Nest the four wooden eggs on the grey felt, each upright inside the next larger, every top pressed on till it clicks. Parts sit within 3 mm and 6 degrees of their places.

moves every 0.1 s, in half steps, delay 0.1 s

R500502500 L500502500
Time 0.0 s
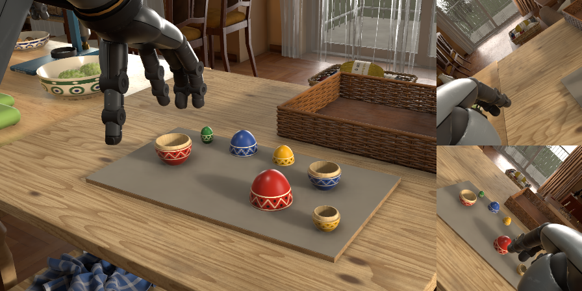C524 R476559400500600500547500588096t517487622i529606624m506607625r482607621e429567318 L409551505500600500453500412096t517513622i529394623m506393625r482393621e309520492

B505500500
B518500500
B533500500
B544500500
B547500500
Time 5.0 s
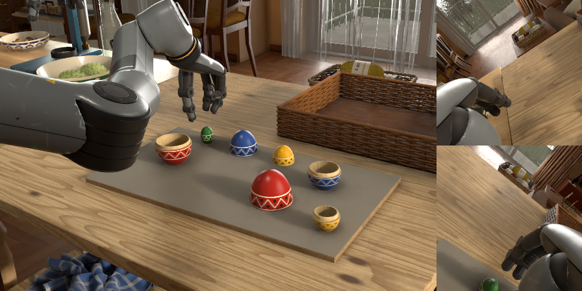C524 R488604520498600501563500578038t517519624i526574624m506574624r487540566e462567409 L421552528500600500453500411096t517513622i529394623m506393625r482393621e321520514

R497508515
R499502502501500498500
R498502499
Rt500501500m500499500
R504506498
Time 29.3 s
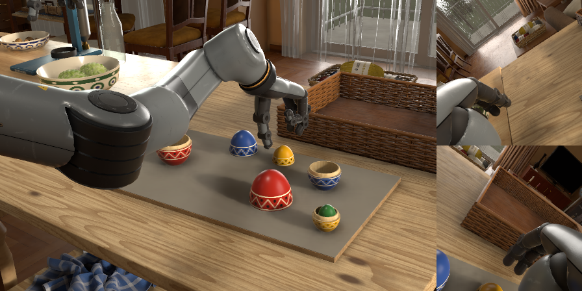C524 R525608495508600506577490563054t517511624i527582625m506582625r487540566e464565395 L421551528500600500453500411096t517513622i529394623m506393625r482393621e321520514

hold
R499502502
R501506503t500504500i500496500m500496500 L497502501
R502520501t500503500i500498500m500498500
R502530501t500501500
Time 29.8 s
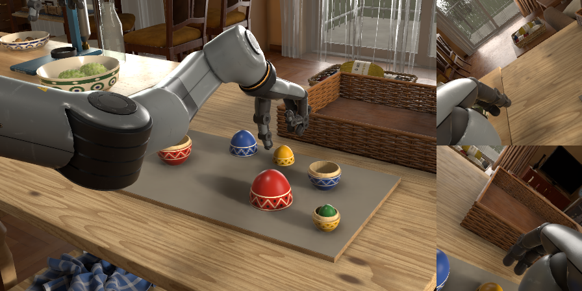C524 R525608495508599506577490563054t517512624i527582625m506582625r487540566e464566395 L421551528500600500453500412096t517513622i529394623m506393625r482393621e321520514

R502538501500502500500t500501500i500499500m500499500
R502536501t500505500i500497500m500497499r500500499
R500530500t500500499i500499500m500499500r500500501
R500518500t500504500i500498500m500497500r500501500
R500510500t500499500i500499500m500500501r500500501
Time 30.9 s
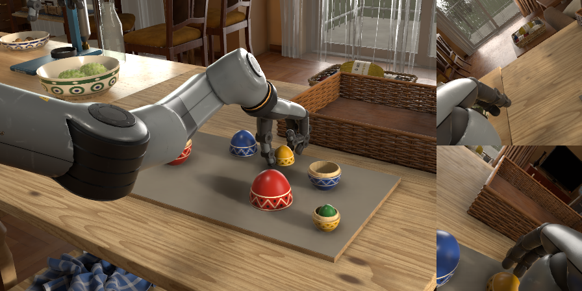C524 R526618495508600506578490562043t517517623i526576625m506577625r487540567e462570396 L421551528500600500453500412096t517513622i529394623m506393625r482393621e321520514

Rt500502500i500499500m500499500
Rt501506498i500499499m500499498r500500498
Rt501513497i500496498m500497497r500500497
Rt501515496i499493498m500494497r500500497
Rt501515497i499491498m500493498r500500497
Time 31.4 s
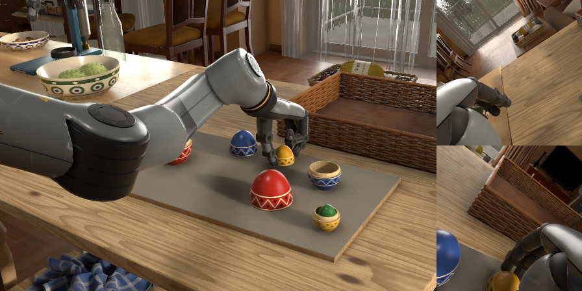C524 R526618495508600506578490562032t517523623i526572625m506571624r487540565e462570396 L421551528500600500453500412096t517513622i529394623m506393625r482393621e321520514

Rr500500497
Rr500500497
Rr500500497
hold
R501496498r500501497
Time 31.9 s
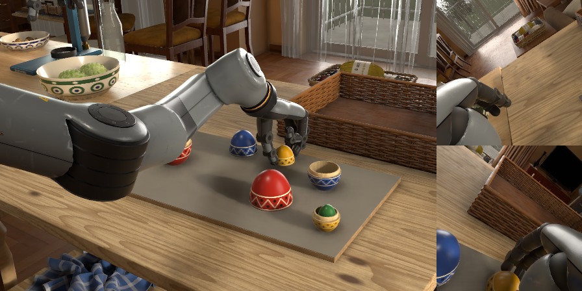C524 R526618495508600506578490562031t517523623i526571624m506570624r487540561e462570396 L421551528500600500453500412096t517513622i529394623m506393625r482393621e321520514

R502482494
R502466478
R507456452r500501499
R512458427e512452427
R514466409e508442414
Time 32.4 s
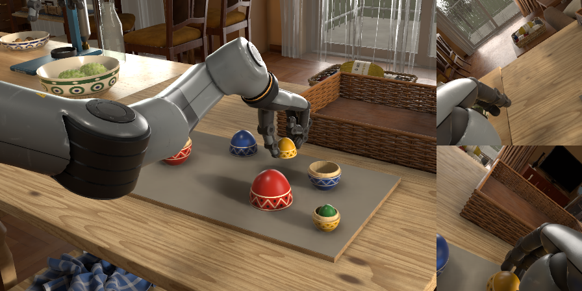C524 R526612492508599506578490562031t517523623i526571624m506570624r487541558e464566390 L421552528500600500453500412096t517513622i529394623m506393625r482393621e320520514

R515474403
R515480400
R516486398
R516490398
R514494400e476418437 Le501494498
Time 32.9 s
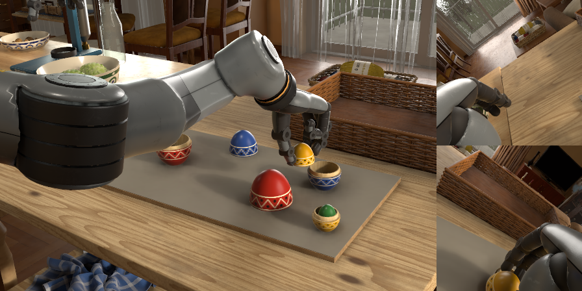C524 R530604464509599506578489562031t517523623i526571624m506570624r487542557e463550367 L421552528500600500453500412096t517513622i529394623m506393625r482393621e321520514

R513500406e471450441
R513504413e471480446
R514508426500500500500
R512510444
R505510470
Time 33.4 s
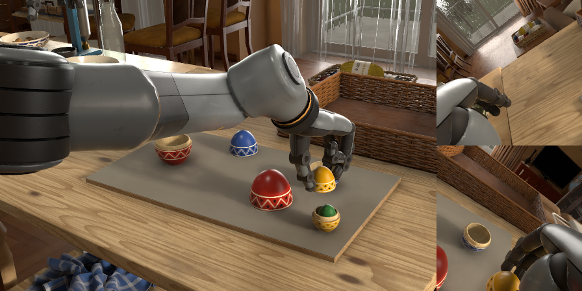C524 R534603440509599507577489563031t517523623i526571624m506570624r487542557e456540352 L421551528500600500453500412096t517513622i529394623m506393625r482393621e320519514

hold
hold
hold
R499520497499500502500
R500534496498500503500
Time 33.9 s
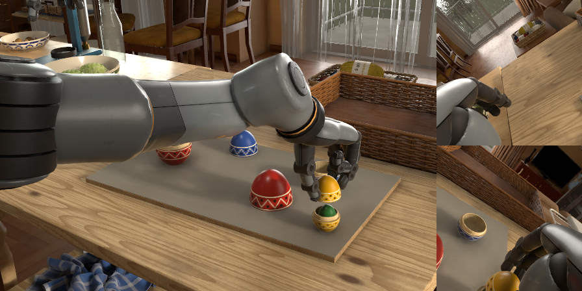C524 R534604436509599506577489563031t517523623i526571624m506570624r487542557e454541350 L421552528500600500453500412096t517513622i529394623m506393625r482393621e320519515

R501532498498500503500
R499522502
R499516502
R500514500
R500514500
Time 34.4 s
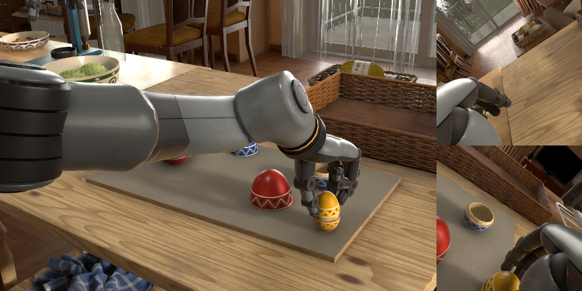C524 R534610435507600505577492563031t517523623i526571624m506570624r487542557e455543351 L421552528500600500453500412096t517513622i529394623m506393625r482393621e320519514

R500520500e503496502
R500520500
R498524499
hold
R501524498
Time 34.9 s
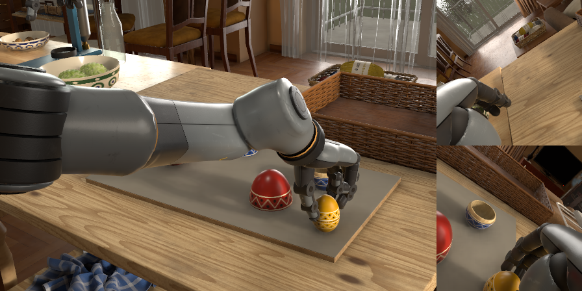C524 R534612436508600505577491563031t516523623i526571624m506570624r487542557e456544352 L420551528500600500453500412096t517513622i529394623m506393625r482393621e321520514

hold
hold
hold
R500502496t503515497m500494500r500501499
R502480501
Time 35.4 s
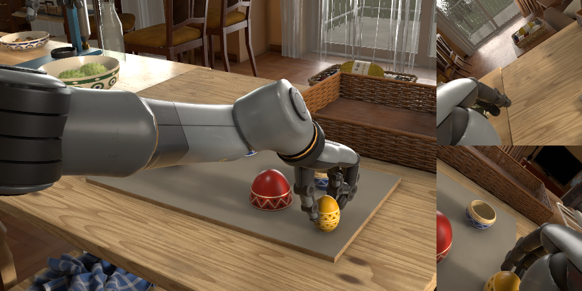C524 R534612436508600506577490563031t516523623i526571624m506570624r487542557e456544352 L420551528500600500453500412096t517513622i529394623m506393625r482393621e321520514

R507458530
R510444559
R511454571501500498500
R514468578e526524548
R518480583e524560556
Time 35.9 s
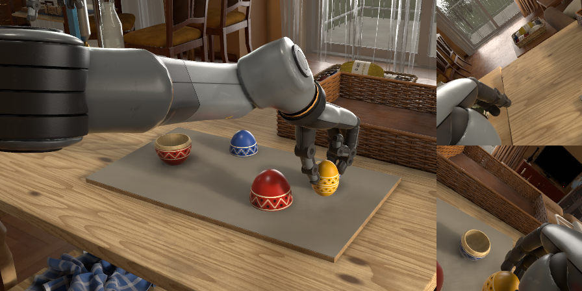C524 R536601448507600505577491563030t518523623i526571624m506570625r486543556e459539358 L420551528500600500453500411096t517513622i529394623m506393625r482393621e321520514

R517490587499500497500 L504502498
R512498577
R508504562 L497502501
R503506535
R500504512
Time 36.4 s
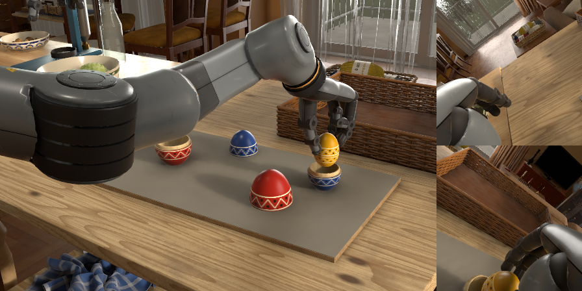C524 R540600467508600505577491563030t518524623i526571624m506570625r486543556e465553374 L421551528500600500453500412096t517513622i529394623m506393625r482393621e321520514

hold
hold
Rt500514497m500494498
hold
R501502503
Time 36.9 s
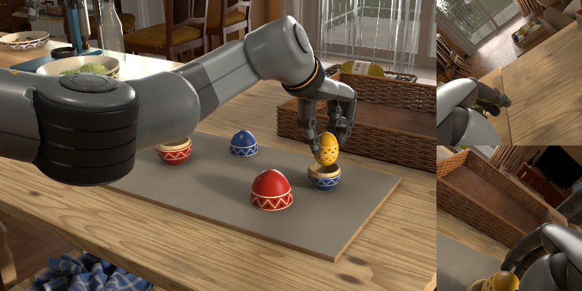C524 R540600467508600505578490562030t517524623i526571624m506570625r486543556e465554376 L421551528500600500453500412096t517513622i529394623m506393625r482393621e320520514

R500506504 L500502500
R498510506
R498518506
R501526503
R500534500
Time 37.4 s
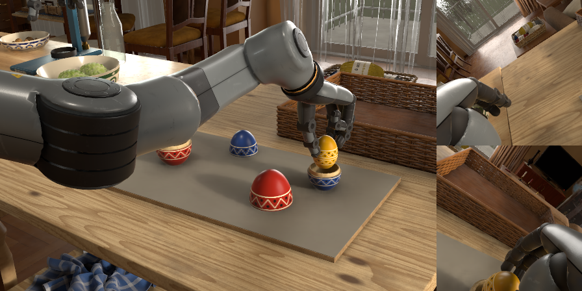C524 R540603468508600505578490562030t517523623i526571624m506570625r486543556e465556377 L421551528500600500453500412096t517513622i529394623m506393625r482393621e321520514

R498534499
R500526500
R500516500
hold
hold
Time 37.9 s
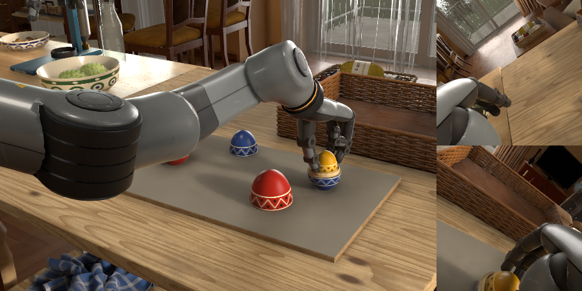C524 R540609468508600505578490562030t517523623i526571624m506570625r486543556e464559378 L421551528500600500453500412096t517513622i529394623m506393625r482393621e321520514

hold
R500502500
Rt501512498i500493499
Rt500505499i500497500m500498499
Rt500499500i500501500m500501500
Ri500501500m500501500
Rt500499500i500502500m500502500
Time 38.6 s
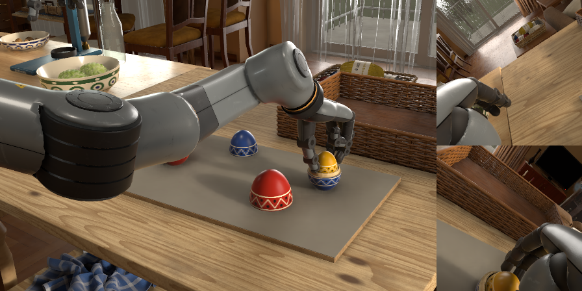C524 R540609468508600505578490562033t516522624i526572625m506571625r486543556e464559378 L421551528500600500453500412096t517513622i529394623m506393625r482393621e321520514

Rt500498500i500502500m500502500
Rt500493500i501508500m500508500r500498504
Rt500490500i501510500m500510500r500497506
Ri501507500r500498508
hold
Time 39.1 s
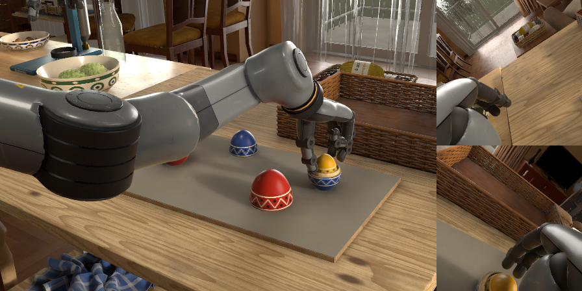C524 R540609468508600505578490562047t516516624i527579625m506579625r487541560e464559378 L421551528500600500453500412096t517513622i529394623m506393625r482393621e321520514

Rr500500504
hold
hold
R500492500r500500501
R500480500
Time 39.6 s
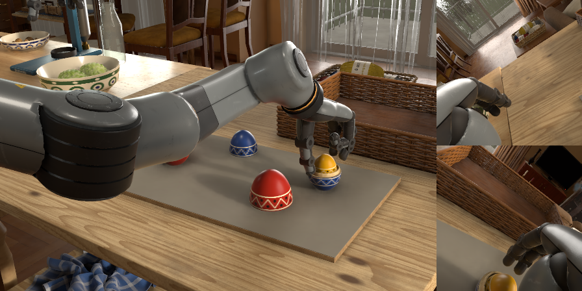C524 R540609468508600505578490562054t516511623i527582625m506582625r487540566e464559378 L421551528500600500453500412096t517513622i529394623m506393625r482393621e321520514

R504468493
R511464486
R511474486
hold
hold
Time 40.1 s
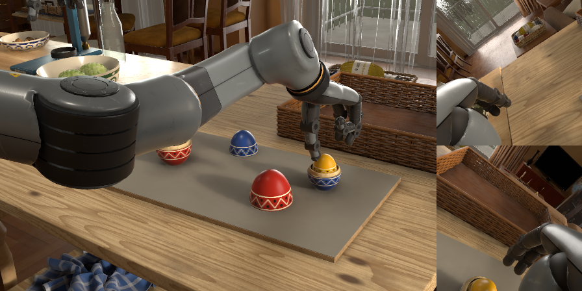C524 R542601466508600505577490562054t516511623i527582625m506582625r487540567e465555376 L421551528500600500453500412096t517513622i529394623m506393625r482393621e321520514

hold
R487502516t501499500i500501500m500501500
R470502535500498500500t501493500i501507500m500507500
R453502558499496502500t500493500
R442504572
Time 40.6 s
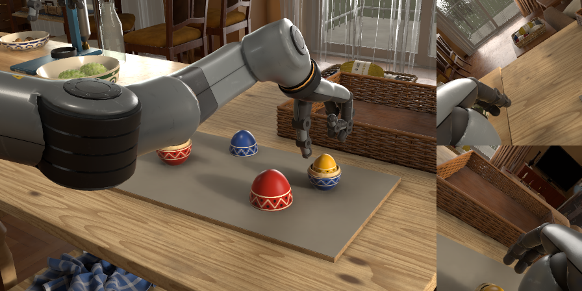C524 R538601471508600505577491563062t517508624i527586625m506586625r487540567e465556377 L421551528500600500453500412096t517513622i529394623m506393625r482393621e321520514

R437504579499498502500
R435504579498498503500t500499500
R436504578498496503500e502510549
R436506578
R438508577499498502500
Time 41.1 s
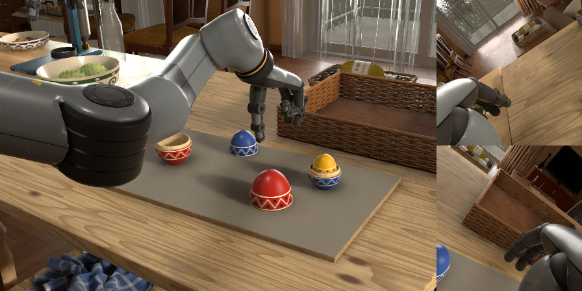C524 R521602492505600504575494565069t517504624i527589625m506589625r487540567e465562389 L421552528500600500453500412096t517513622i529394623m506393625r482393621e321520514

R440512575501496503500
R450514563
R463516543499498502500
R480510523
hold
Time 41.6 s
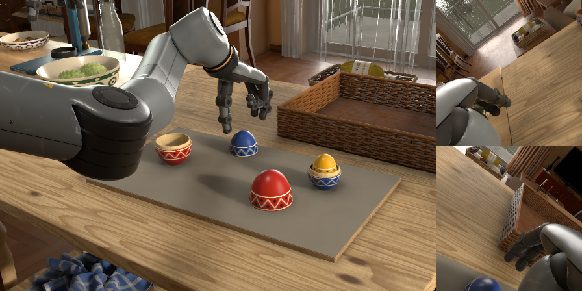C524 R508605509503600503574496567069t517504624i527589625m506589625r487540567e463567403 L421551528500600500453500412096t517513622i529394623m506393625r482393621e321520514

hold
hold
hold
hold
R500518500t500501500
R502534501t500505500i500497500m500498499r500500499
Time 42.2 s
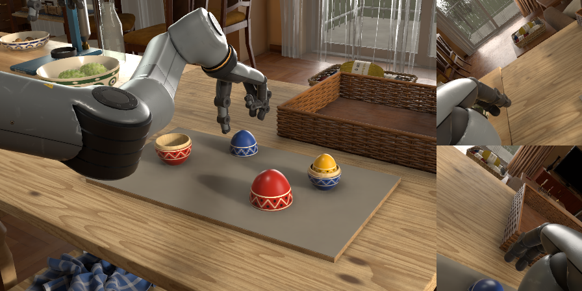C524 R508605509503600503574495567069t517504624i527589625m506589625r487540567e463567404 L421551528500600500453500412096t517513622i529394623m506393625r482393621e321520514

R502544501t500503500i500498500m500498500r500501500
R499542502t500503500r500501500
R499536502t500509500i500495500m500495500r500500498
R500524500500502500500t500502500i500499500m500499500r500499500
Rt500507500i500496500m500496499r500500499
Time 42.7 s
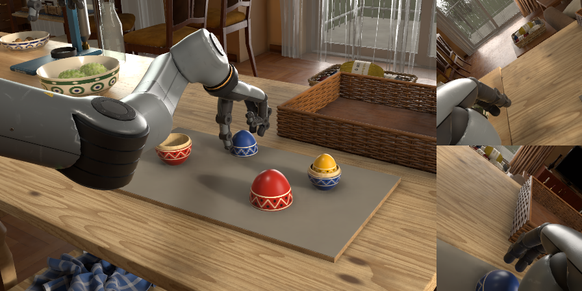C524 R508615509503600503574495567060t517509624i527586625m506586625r487541566e461571405 L421551528500600500453500412096t517513622i529394623m506393625r482393621e321520514

Rt500497500i500501500m500501500r500500501
R500502500
Ri500501500m500501500
Rt500503500i500497500m500497500
Rt500509500i499491500m500491500
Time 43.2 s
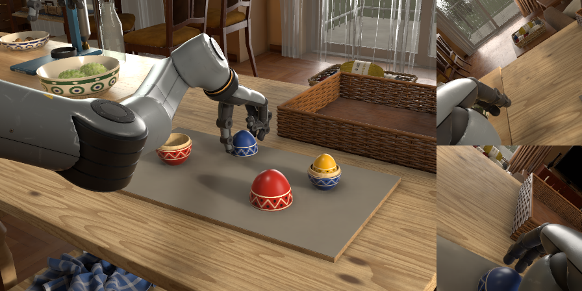C524 R508616509503600503575496566059t517510624i527585625m506585624r487540566e461571405 L421551528500600500453500412096t517513622i529394623m506393625r482393621e321520514

R499502502t500511500i499488500m500488500
Rt500502500i500499500m500499500
Rt501507499i500498499m500499499r500500499
Rt502515497i500495499m500497498r500500497
Rt502517497i499492499m500493498
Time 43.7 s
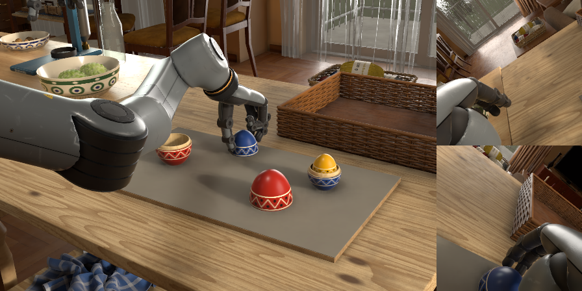C524 R508616509503600503575496566045t517517624i526579624m506578624r487540566e461571405 L421551528500600500453500412096t517513622i529394623m506393625r482393621e321520514

Rr500500497
Rt501517497i499489499m500491499r500500497
hold
Ri499489499r500500497
hold
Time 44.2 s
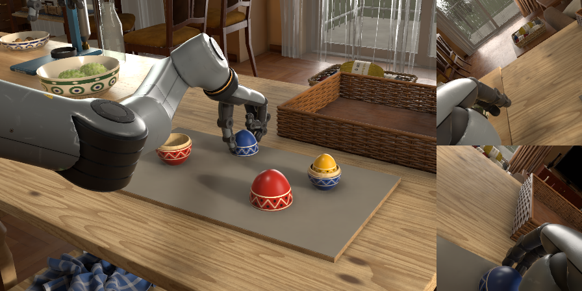C524 R508616510503600503575496566042t516519623i526578625m506577624r487540561e461571405 L421551528500600500453500412096t517513622i529394623m506393625r482393621e321520514

R499500497m500491498r500501497
R504488493
R511470486
R528458464m500492498r500501499e518466469
R547454442
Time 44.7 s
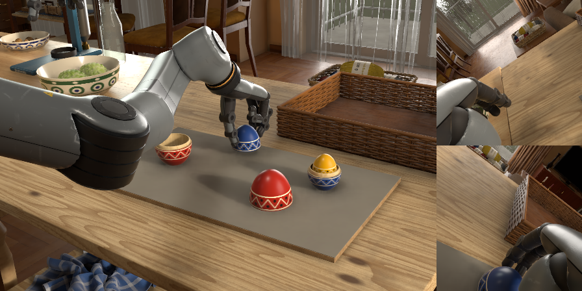C524 R510612507503600503575496566042t516518623i526577625m506576624r487541558e462570403 L421552528500600500453500412096t517513622i529394623m506393625r482393621e321520514

R558456428
R563462421
R566468419
R567472417
R567478415
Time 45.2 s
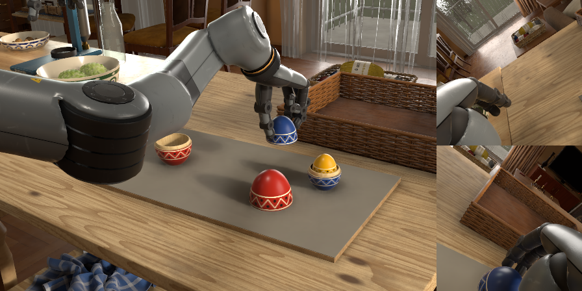C524 R526601487503600503575495566042t516518623i526577625m506577624r487542557e465561389 L421551528500600500453500412096t517513622i529394623m506393625r482393621e321520514

R565484418
R555494433499500502500
R541502451
R522506474500500500500
hold
